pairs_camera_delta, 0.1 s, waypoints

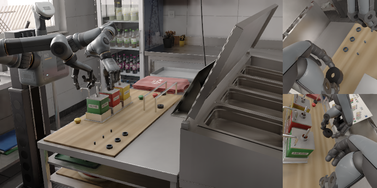R -270 -38 1487, -1 95 30, 88 -14 46, 36, tips 17 21 124, 26 73 125, 6 73 125, -13 40 66. L -153 -42 1599, 1 95 31, -61 -24 75, 18, tips 16 -22 123, 26 -70 125, 6 -44 64, -13 -42 57. Base. Camera 649, -2 -95 -31

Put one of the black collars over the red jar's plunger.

R: position x=-1 y=+0 z=+0 rotation rx=+0.1 ry=+0.5 rz=+0.0 grip=+1 thumb thumb_x=+0 thumb_y=+1 thumb_z=+0 index index_x=+0 index_y=+0 index_z=+0 middle middle_x=+0 middle_y=+0 middle_z=+0 ring ring_x=+0 ring_y=+0 ring_z=+0 | L: position x=-6 y=-40 z=+47 rotation rx=+0.0 ry=-17.1 rz=-4.9 grip=-15 thumb thumb_x=+4 thumb_y=-10 thumb_z=-2 index index_x=-1 index_y=+11 index_z=-3 middle middle_x=+0 middle_y=+0 middle_z=+0 ring ring_x=+0 ring_y=+0 ring_z=+0
